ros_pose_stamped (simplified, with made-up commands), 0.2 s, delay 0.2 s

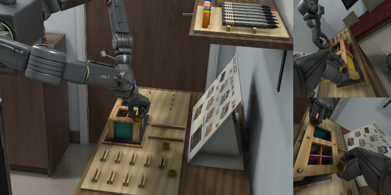R 532 -90 118, -1 0 -100, 62 79 -1, 16, tips 10 25 104, 20 55 105, 4 54 104, -8 33 51, -17 33 45. L 442 91 117, 0 1 -100, -29 96 1, 16, tips 16 -24 104, 20 -52 105, 5 -53 105, -8 -34 50, -18 -34 45. Base. Camera 726 -1442 868, -11 89 -44, 99 14 4
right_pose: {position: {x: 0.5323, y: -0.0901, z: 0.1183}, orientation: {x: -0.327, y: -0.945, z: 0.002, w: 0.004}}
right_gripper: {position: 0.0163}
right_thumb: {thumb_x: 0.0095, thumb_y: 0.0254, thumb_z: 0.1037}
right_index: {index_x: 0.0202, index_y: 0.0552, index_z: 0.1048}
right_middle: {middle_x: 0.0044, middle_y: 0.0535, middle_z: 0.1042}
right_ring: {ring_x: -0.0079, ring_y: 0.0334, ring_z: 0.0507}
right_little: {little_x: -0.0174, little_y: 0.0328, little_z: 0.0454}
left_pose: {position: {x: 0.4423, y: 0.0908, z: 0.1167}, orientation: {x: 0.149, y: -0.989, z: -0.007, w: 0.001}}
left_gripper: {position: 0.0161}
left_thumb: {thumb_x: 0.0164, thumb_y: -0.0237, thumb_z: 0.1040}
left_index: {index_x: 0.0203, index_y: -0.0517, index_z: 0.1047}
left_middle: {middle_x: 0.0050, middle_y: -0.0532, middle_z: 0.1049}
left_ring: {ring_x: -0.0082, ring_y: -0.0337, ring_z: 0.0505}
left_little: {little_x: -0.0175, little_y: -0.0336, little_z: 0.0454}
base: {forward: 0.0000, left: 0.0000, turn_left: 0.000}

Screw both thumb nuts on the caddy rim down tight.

right_pose: {position: {x: 0.5315, y: -0.0883, z: 0.1189}, orientation: {x: -0.546, y: -0.837, z: 0.006, w: 0.005}}
right_gripper: {position: 0.0017}
right_thumb: {thumb_x: 0.0160, thumb_y: 0.0390, thumb_z: 0.0998}
right_index: {index_x: 0.0192, index_y: 0.0481, index_z: 0.1028}
right_middle: {middle_x: 0.0053, middle_y: 0.0487, middle_z: 0.1024}
right_ring: {ring_x: -0.0078, ring_y: 0.0343, ring_z: 0.0482}
right_little: {little_x: -0.0174, little_y: 0.0338, little_z: 0.0434}
left_pose: {position: {x: 0.4443, y: 0.0922, z: 0.1185}, orientation: {x: -0.115, y: -0.993, z: -0.006, w: 0.002}}
left_gripper: {position: 0.0023}
left_thumb: {thumb_x: 0.0105, thumb_y: -0.0318, thumb_z: 0.1021}
left_index: {index_x: 0.0194, index_y: -0.0490, index_z: 0.1038}
left_middle: {middle_x: 0.0051, middle_y: -0.0485, middle_z: 0.1035}
left_ring: {ring_x: -0.0082, ring_y: -0.0347, ring_z: 0.0478}
left_little: {little_x: -0.0177, little_y: -0.0347, little_z: 0.0434}
base: {forward: 0.0001, left: 0.0001, turn_left: 0.000}
